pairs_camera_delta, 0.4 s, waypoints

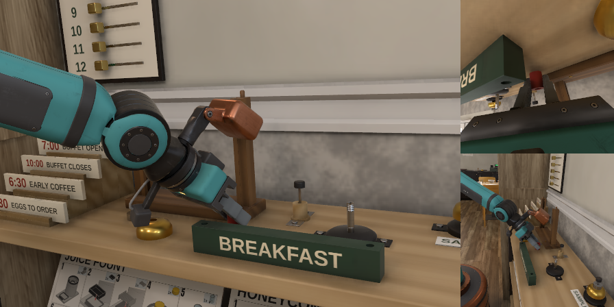R 8 96 738, 60 57 57, -62 -12 77, 23. Camera 1129, -7 -98 -20

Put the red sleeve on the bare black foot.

position x=+124 y=-71 z=-64 rotation rx=+0.9 ry=+14.4 rz=+2.6 grip=-23
